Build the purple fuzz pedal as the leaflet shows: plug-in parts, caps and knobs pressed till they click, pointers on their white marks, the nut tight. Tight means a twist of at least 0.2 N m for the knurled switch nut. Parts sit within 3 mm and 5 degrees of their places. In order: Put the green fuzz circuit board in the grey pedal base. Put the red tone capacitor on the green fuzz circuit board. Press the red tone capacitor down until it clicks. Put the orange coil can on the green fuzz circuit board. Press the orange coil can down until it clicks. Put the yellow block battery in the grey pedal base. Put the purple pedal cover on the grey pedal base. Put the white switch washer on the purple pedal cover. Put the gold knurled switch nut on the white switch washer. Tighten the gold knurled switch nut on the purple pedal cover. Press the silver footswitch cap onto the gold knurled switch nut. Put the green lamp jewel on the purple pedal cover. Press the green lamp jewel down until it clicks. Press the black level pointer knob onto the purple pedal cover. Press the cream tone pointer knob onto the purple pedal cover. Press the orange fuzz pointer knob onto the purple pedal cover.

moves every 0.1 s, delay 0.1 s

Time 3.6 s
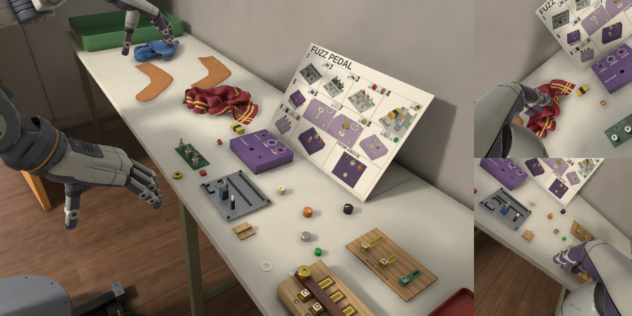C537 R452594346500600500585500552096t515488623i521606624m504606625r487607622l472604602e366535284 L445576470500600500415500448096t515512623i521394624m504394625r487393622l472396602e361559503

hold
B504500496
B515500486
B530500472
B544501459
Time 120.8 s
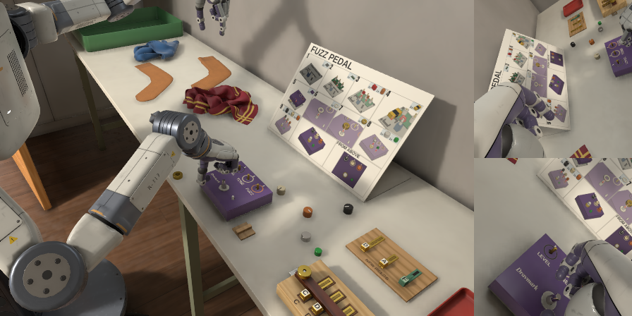C537 R487638417503600502571496570023t517520606i517573608m506543574r490541565l478539560e429616331 L482575508500600500422500562038t515489624i515417626m507456574r490460566l479461560e402570554

Rr500499501
hold
Rt500500501i500500501
Rt501497506i500505508m500500507
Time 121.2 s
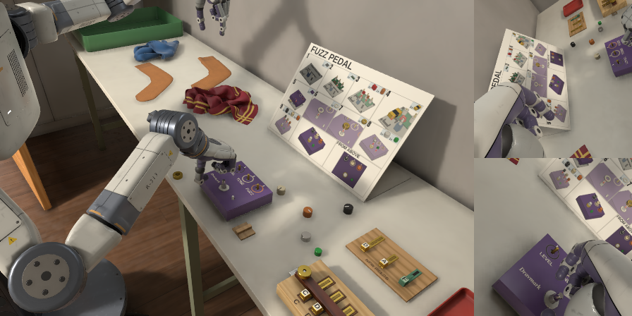C537 R486638417502600502571497570023t517521606i516573608m506543574r490540566l479539560e429616331 L482576508500600500422500562038t515489624i515417626m507456574r490460566l479461560e402570554

Rt502488514i501516515m499507526
Rt501477516i503526515m499531545
Rt498473510i507525507m501556541
Rt500479503i505514501m501550523
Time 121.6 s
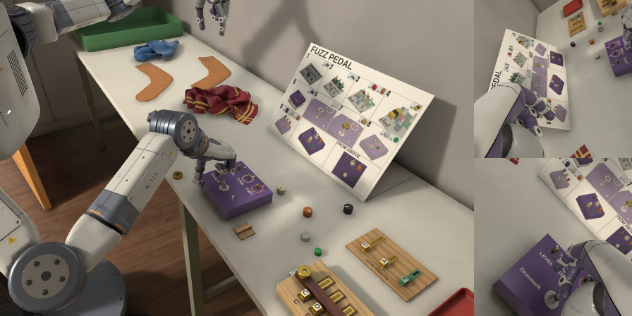C537 R486638417502600502571497570073t517498624i520601625m506572620r490540566l479539560e429616331 L483576508500600500422500562038t515489624i515417626m507456574r490460566l479461560e402570554

Rt498490499i504505499m501533504
Rm500514500
hold
R499500502500498500500t499510501i500493500m500490500
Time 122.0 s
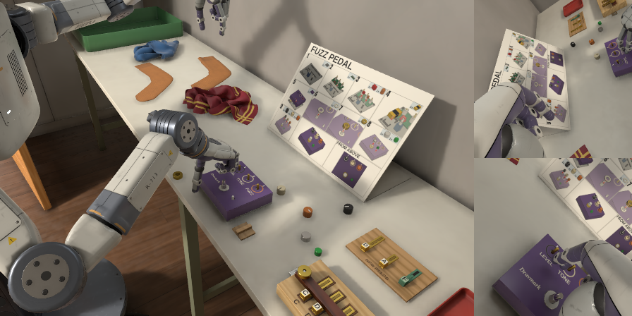C537 R486638417502600502571497570096t516489623i523602625m506606626r490540566l479539560e429616331 L482576508500600500422500562038t515489624i515417626m507456574r490460566l479461560e402570554

R494501505500493500500t499516501i500490500
R489502509500488501500t500515501m500489500
R487503510499486501500t500513500i500490499m500488500
R487503511499485500500t500513500i500489500m500488500
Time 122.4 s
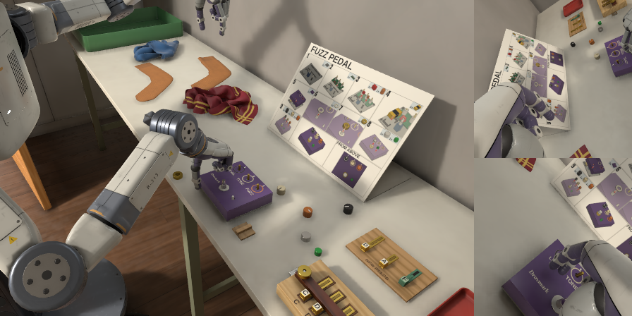C537 R483638420501600502561498579070t515506624i523590625m506591626r490540566l479539560e430616331 L482576508500600500422500562038t515489624i515417626m507456574r490460566l479461560e402570554

R488503511500485500500t500513500i500488500m500488500
R487503511500486500500t500512500i500488500m500488500
R487503511500486501500t500499500i500496500m500495500
R487502511500486501500t500503500i500498500m500498500r500500499l500500499
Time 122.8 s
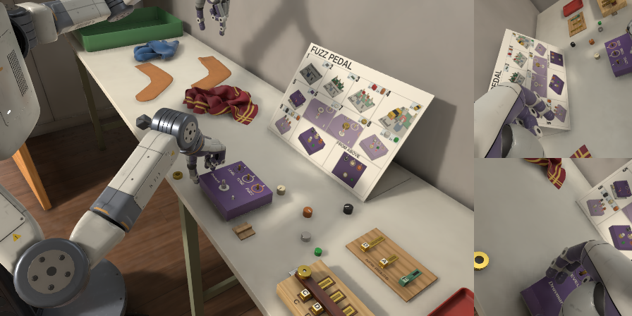C537 R478640424501600502546498589043t515519624i523577625m506577626r490540566l479539560e430616332 L483576508500600500422500562038t515489624i515417626m507456574r490460566l479461560e402570554

R488502510500485500500i500495500m500495500r500500501l501500500
R488503510500485500500i500495500r500500501
R487503510500486500500t500501500i500499500m500499500
R487503511499486500500t500506499i500498499m500498499r500500498l500500499
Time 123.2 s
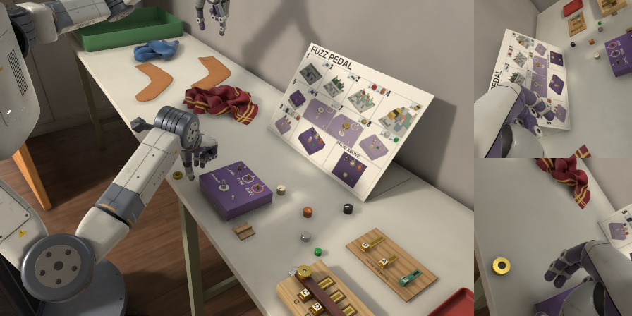C537 R472641429500600502524498597037t515520624i523573625m506572626r490540567l479539560e432616335 L483576508500600500422500562038t515489624i515417626m507456574r490460566l479461560e402570554

R487503511499485500500t500501500i500499500m500499500r500500499l500501500
R487502511500485501500t500504499i500497500m500496499r500500499l500500499
R487503511500486501500t500499500i500500501m500500501
R487503511500486500500m500501500r500500501l500500501
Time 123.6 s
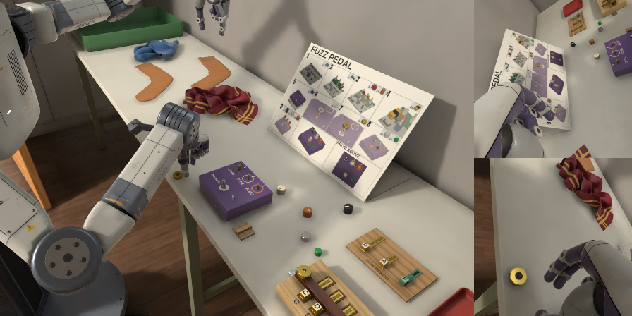C537 R467642433500600501504499600032t515524624i523571625m506570625r490540565l479539559e434616339 L483576508500600500422500562038t515489624i515417626m507456574r490460566l479461560e402570554

R487503510499486500500l500500501
R487503510500485500500
R487506511500485500500
R489509510500487500500
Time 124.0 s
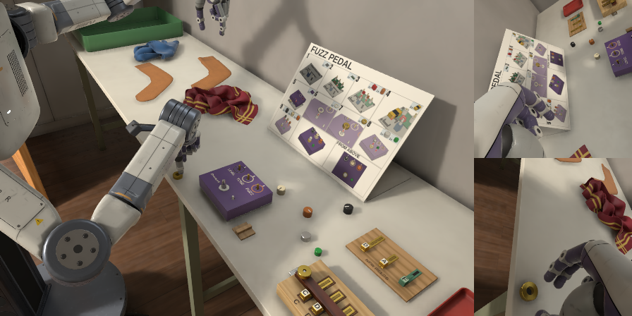C537 R462644438500600500483500599034t515523624i523572626m506572625r490540566l479539560e436616343 L482576508500600500422500562038t515489624i515417626m507456574r490460566l479461560e402570554

R492514507499492500500
R496519503499496500500
R498520501500498500500
R500517500
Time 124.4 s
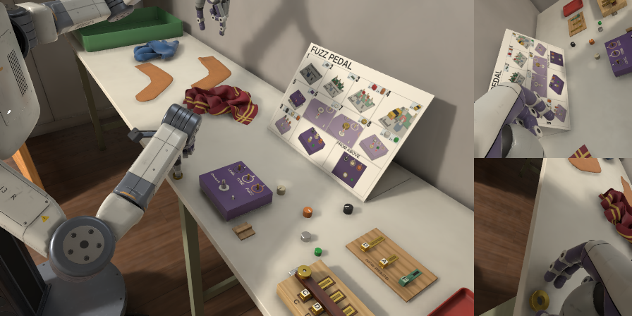C537 R459650440500600500475500597034t515523624i523572626m506572625r490540566l479539560e435619345 L482576508500600500422500562038t515489624i515417626m507456574r490460566l479461560e402570554

R500510500
hold
hold
Rt500501500i500496499m500498500
Rt500504500i500493499m500495500
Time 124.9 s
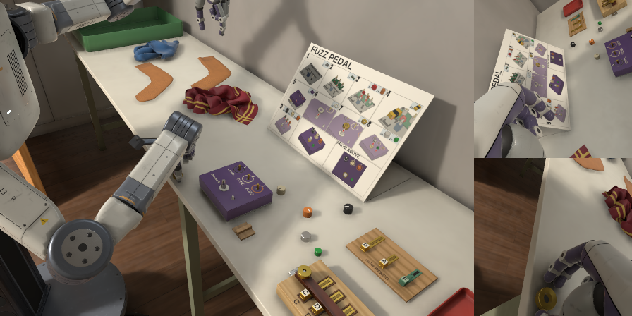C537 R459653440500600500475500597034t515523624i523571626m506572625r490540566l479539560e434620345 L482576508500600500422500562038t515489624i515417626m507456574r490460566l479461560e402570554

hold
Rt500504500i500496500m500495500
Rt500503500i500497500m500495500
Rt500503500i500497500m500495500
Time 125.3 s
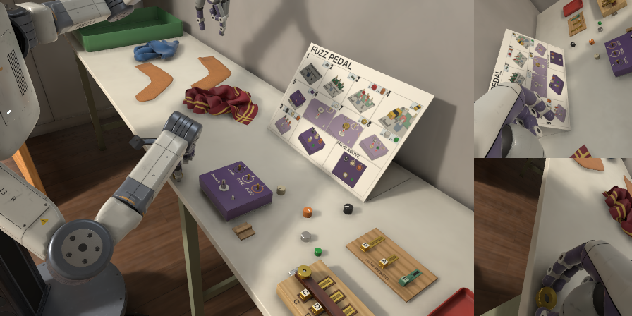C537 R459653440500600500475500597023t515527624i523564625m506565625r490540566l479539560e434620345 L482576508500600500422500562038t515489624i515417626m507456574r490460566l479461560e402570554

Rt500504500i500496500m500495500
Rt500499500i500496500m500501500
Rt500505499i500499500m500498499r500500499
Rt501513496i499497498m500494497r500500497l500500498
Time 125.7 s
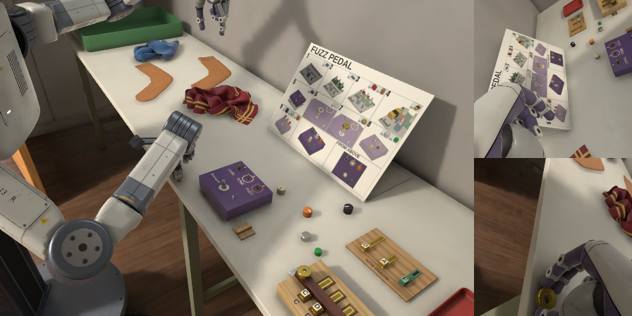C537 R459653440500600500475500597021t515526624i524562625m506564625r490540566l479539560e434620345 L482576508500600500422500562038t515489624i515417626m507456574r490460566l479461560e402570554

R500500500t502518495i499495498m500492497l501500497
R502491499500497500500t501513496m499493497r500500497
R505480497500494500500t501513497i499494498r500500497l501501497
R515474491500482500500m499492497r500500497
